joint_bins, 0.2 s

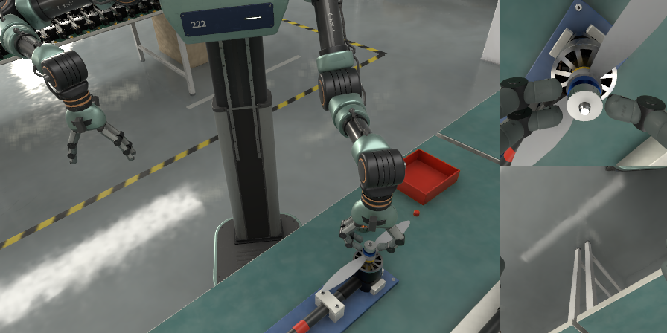R joints -19 80 136 69 -83 -45, 322 -352 294, 0 0 -100, 0 100 0, 126, tips 0 -75 146, 12 74 147, -12 74 147. L joints 27 4 69 3 -96 -113, 561 270 135, 0 1 -100, 36 93 1, 31, tips 0 24 130, 12 -23 131, -12 -23 131. Torso joints 889. Base. Camera 1121 46 868, -77 -3 -64, 4 99 -10

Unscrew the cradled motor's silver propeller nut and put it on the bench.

128 128 128 128 128 128 255 128 128 128 128 128 128 128 128 128 128 128 129 129 128 44 62 128 128 128 128 128 128 128 128 128 128 128 128 128
